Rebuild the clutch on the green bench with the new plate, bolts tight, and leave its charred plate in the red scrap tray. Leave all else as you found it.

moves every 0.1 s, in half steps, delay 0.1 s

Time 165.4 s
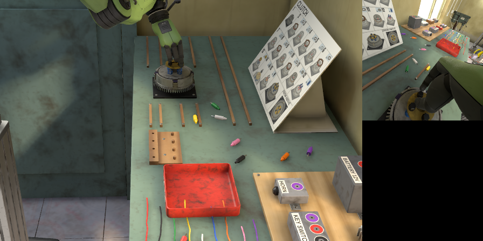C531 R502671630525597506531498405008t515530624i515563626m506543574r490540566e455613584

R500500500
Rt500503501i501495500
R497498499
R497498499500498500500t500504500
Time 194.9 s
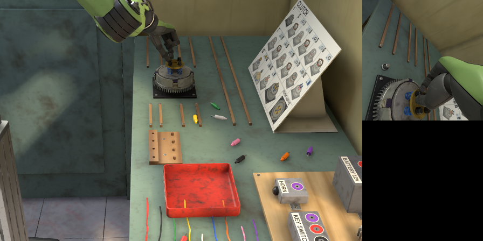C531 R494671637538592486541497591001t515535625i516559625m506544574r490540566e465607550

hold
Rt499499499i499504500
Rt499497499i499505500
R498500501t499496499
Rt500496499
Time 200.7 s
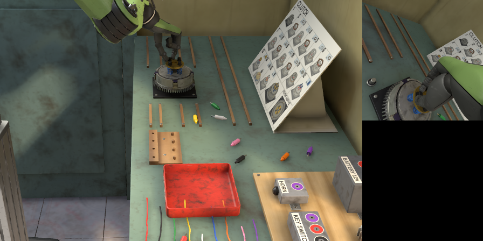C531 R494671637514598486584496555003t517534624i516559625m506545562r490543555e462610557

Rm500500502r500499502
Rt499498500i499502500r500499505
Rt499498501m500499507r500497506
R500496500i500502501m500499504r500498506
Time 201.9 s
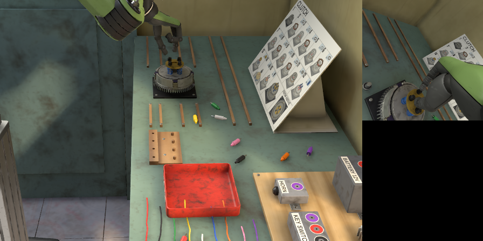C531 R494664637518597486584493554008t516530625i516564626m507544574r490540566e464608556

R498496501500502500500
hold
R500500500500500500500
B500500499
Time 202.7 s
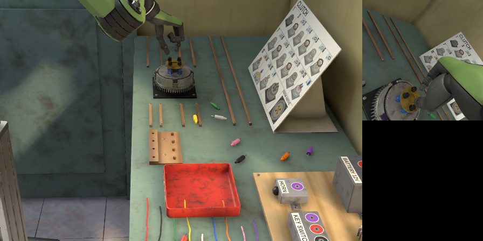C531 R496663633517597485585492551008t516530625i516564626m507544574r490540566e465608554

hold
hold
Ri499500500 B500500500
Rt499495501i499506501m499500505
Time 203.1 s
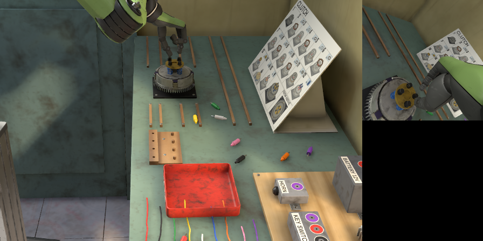C531 R498663631517597485586492550008t516530625i516564626m507544574r490540566e465608552

Rt499483502i501520502m499505523
Rt499469501i504531501m498528544
Rt500465498i508534497m498549544
Rt501474496m500551526
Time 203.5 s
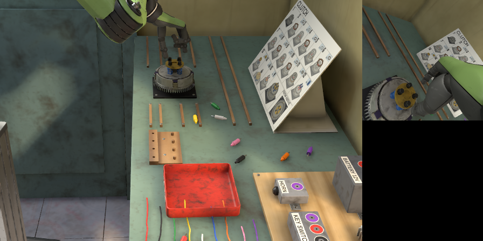C531 R498663631517597485586492550065t515502626i519595627m503568618r490540566e465608551

Rm503537507
Ri502505498m502519500
hold
hold
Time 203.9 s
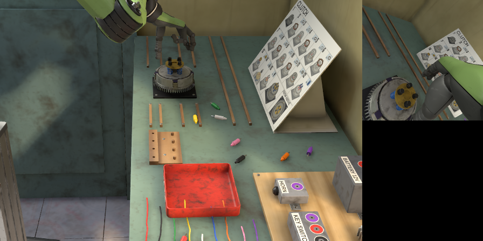C531 R498663631517597485586492550096t515488623i523602625m506605625r490540566e465608551

hold
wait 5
R500500500501504502500t500506502i501500500m500498500
R500500500504510502500t500511502i500492500m500489500
R501502502505514504500t500509501i500491500m500488500
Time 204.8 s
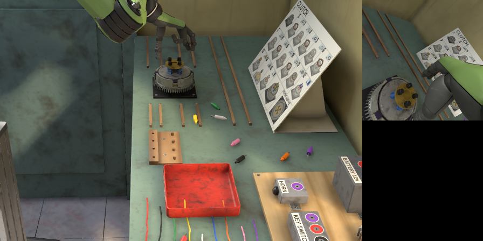C531 R498663631516598485587492548096t515491624i524600626m506605625r490540566e465608552

R501502502507516503500i500493499m500489500
R502502503508522504500t499503500i500499499
R502502506509526506500t499501500i500502500m500499500
R502504506511528505500t500509501i500497500m500497500r500500499
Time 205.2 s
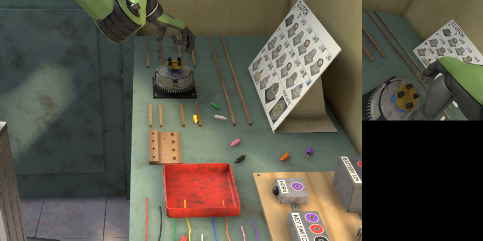C531 R498664632512599488593493535078t515499624i524592626m506592625r490540566e464609553

R501504504511528505500t500503500i500499500m500499500r500500501
R502504503511528505500t500507501i500497500m500496500r500500499
R502504503511528505500t500497500i500501500m501500500r500500501
R502504503508524504500t500498500
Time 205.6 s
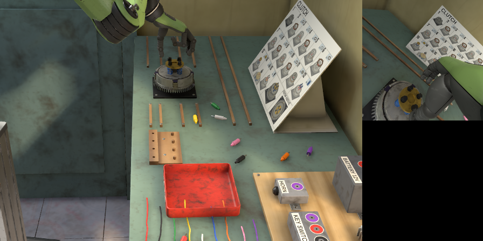C531 R498665633506600494599495516070t515505625i523591626m506590625r490540565e462611557

R499502503507520503500t500497499m500502500
R499502503506516501500
R498502501504512502500
hold
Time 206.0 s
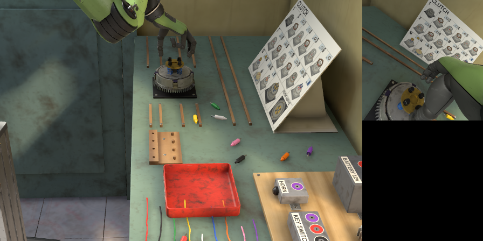C531 R498666634504600498600496502074t515502624i524591626m506591625r490540566e461612560

hold
R501498502500500500500
hold
R500500500
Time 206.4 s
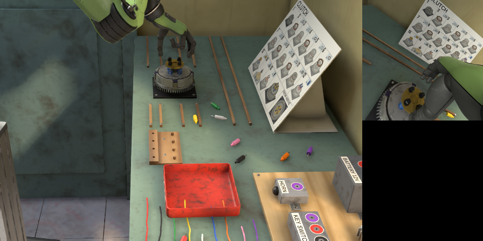C531 R498666634503600499600497500074t515502624i524591626m506591625r490540566e461612560

R502508499
R502518499501500502500
R500526500502500503500
R500530500502500503500
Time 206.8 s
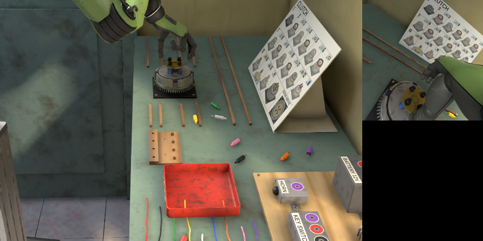C531 R498668634502600499600498500074t515502624i524591626m506591625r490540566e461612560

R500528500501500504500
R500524500
R500516500
R500510500501498502500
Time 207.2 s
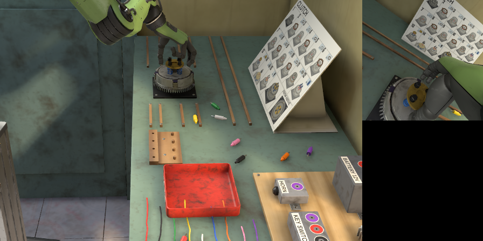C531 R498674634500600500600500500074t515502624i524591626m506591625r490540566e459614561

hold
R499502498500500500500
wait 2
Rt500505500i500497500m500496500
Rt500511500i500489500m500489500
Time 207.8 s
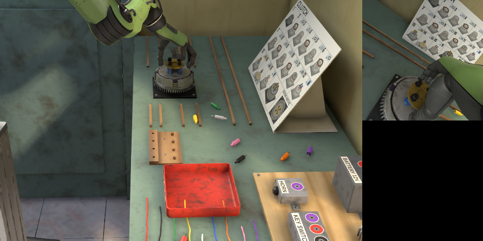C531 R498675634499600500600501500074t515502624i524591626m506591625r490540566e458614561

hold
Rt500507500i500498500m500497500r500500499
Rt501516499i500496500m500495499r500500497
Rt502525496i499491499m500490498
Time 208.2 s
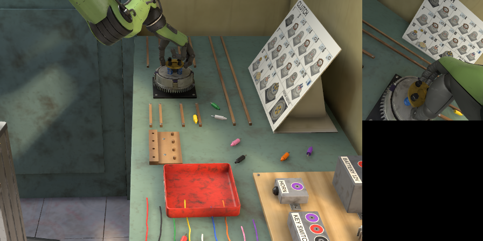C531 R498675634499600500600501500057t515510624i524582626m506582625r490540566e458614561

Rt502527495i499489498m500489497r500500497
Ri499488498m500487497r500500497
Rt501520497i499491499m500490498
Rt500516498i499493500m500492499r500500497
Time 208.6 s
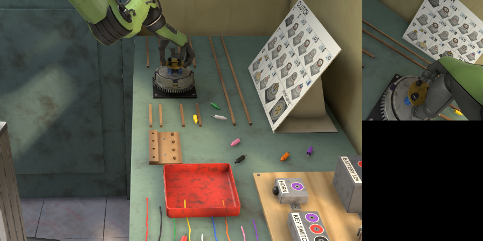C531 R498675634499600500600501500053t515513624i524581625m506581625r490540562e458614561

Rt500512499i500496500m500494500
Rt500509499i500497500m500496500r500501497
Rt500507500i500498500
Rt500506499i500499500m500497499r500501499
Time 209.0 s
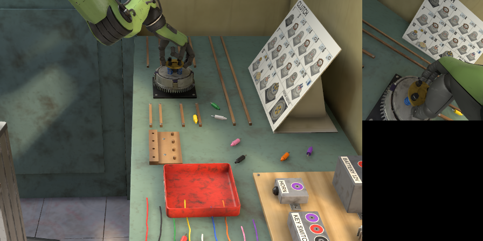C531 R498675634499600500600501500055t515512625i524582625m506581625r490541558e458614561

Rr500501500
Rt500510499i499498500m500496499
R500498500t500512499i499497500m500495499r500501499
R500496500i499496500
Rr500501498
R501494502
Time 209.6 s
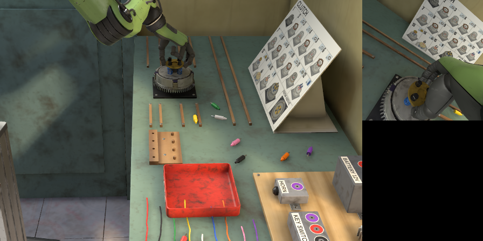C531 R498674634500600500600500500054t515512624i523581626m506581625r490543557e458614561

R500494500t500511499
R500494500
hold
R500496500500500500500
Rt501510499i500498499m500496499
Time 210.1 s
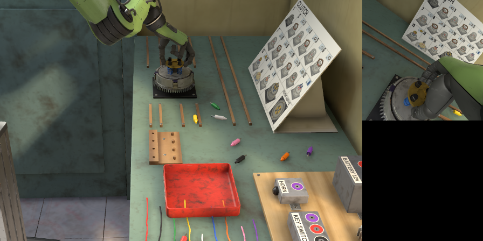C531 R498674634500600500600500500054t515512624i523581626m506581625r490543556e459614561

hold
Ri500498500
Rt500510499
R501494502
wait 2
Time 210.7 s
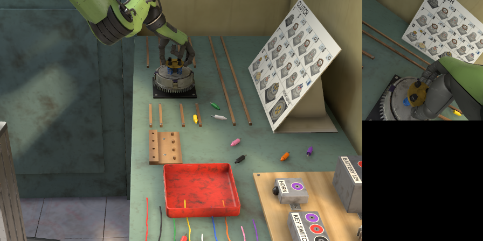C531 R498673634500600500600500500055t515511624i524581626m506581625r490543556e459614561

R498496501500500500500
hold
hold
R498502501
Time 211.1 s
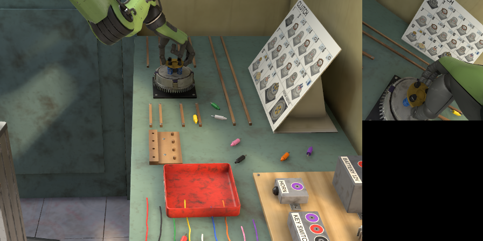C531 R498673634500600500600500500054t515511624i524581626m506581625r490543556e459614561

R498506501
hold
R501504502
R501504502500500500500
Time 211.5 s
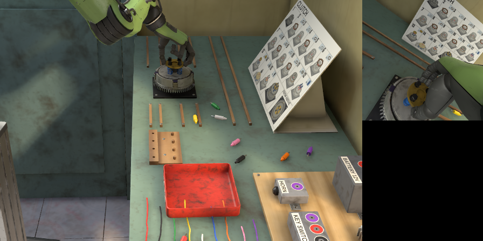C531 R498673634500600500600500500054t515512624i524581626m506581625r490543556e459614561

hold
R500502500t500508500m500497500
Rt500503500i500499500m500499500
Rt500499500i500501500m500501500
Rt500498500i500502500m500502500
Rt500497500i500504500m500504500
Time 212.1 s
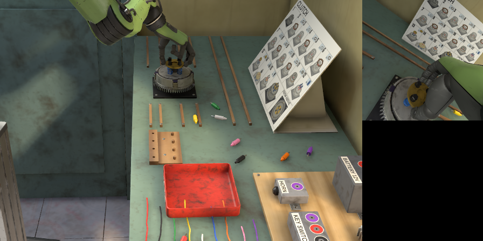C531 R498674634500600500600500500057t515510624i524582626m506582625r490543556e459614561

Rt500496500i500505500m500505500
Rt500493500i500508500m500508500r500498504
Rr500499505
Rr500499505
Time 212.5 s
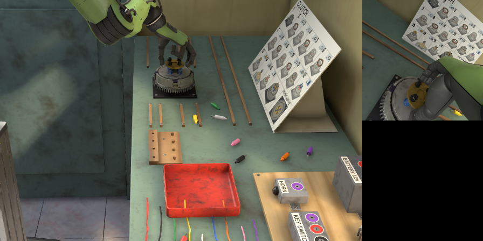C531 R498674634500600500600500500069t515504624i524589626m506589625r490542558e459614561

Rt500499500r500499506
hold
Rr500499504
hold
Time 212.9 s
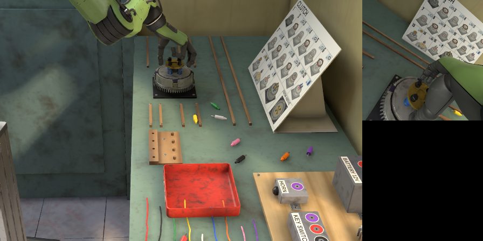C531 R498674634500600500600500500074t515502624i524591626m506591625r490541565e459614561

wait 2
R500496500
R500494500
R500488500
R499486498499500498500
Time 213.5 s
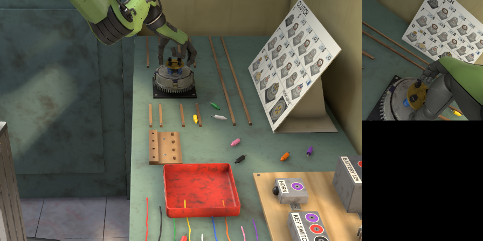C531 R498673634500600500600500500074t515502624i524591626m506591625r490540566e459614561

R498484501
R498486501499500498500
R500488500
R500490500
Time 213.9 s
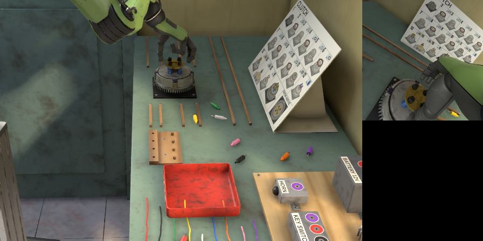C531 R498670634501600499600499500074t515502624i524591626m506591625r490540566e460613561

hold
hold
hold
R500496500500500500500
R497490499
